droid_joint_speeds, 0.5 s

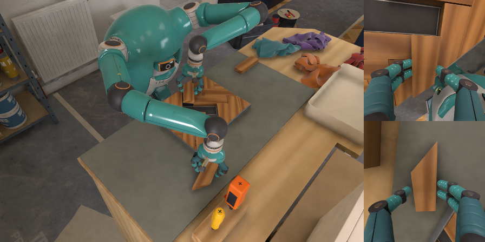R joints 120 60 -91 64 -74 85 9, 642 -261 42, 0 0 -100, -94 -34 0, 53, tips 0 -36 146, 12 34 147, -12 34 147. L joints 131 45 -82 124 -71 74 -29, 313 -19 57, -9 -9 -99, -69 -71 12, 44, tips 0 31 145, 12 -31 147, -12 -31 147. Torso joints 378. Base. Camera 898 -661 841, -46 47 -76, 71 71 1

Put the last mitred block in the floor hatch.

[-0.01, 0.00, 0.00, 0.01, -0.01, -0.02, 0.01, 0.58, 0.000, 0.000, 0.000, 0.000, 0.000, 0.000, 0.000, 0.000, 0.000, 0.12, -0.15, -0.07, 0.01, -0.09, 0.09, 0.18, 0.77, 0.000, 0.000, 0.000, 0.000, 0.000, 0.000, 0.000, 0.000, 0.000, 0.000, 0.000, 0.000, 0.000]
